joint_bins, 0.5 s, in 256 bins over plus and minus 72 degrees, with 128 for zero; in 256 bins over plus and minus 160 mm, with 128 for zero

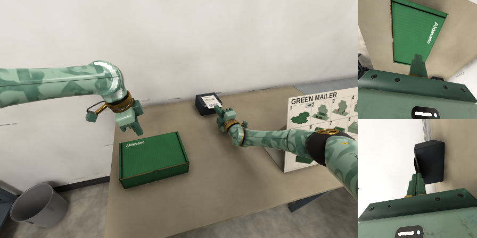R joints 63 43 -100 61 -58 -50 84, 685 -357 79, 100 9 0, 0 0 -100, 0. L joints 107 19 -107 87 127 -78 -2, 509 30 191, 2 -21 -98, 100 4 1, 0. Torso joints 347. Base. Camera 144 -20 569, 71 -17 -68, -24 -97 0

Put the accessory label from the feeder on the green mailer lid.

131 144 133 165 148 126 97 0 128 128 128 128 128 128 128 0 128 128 128 128
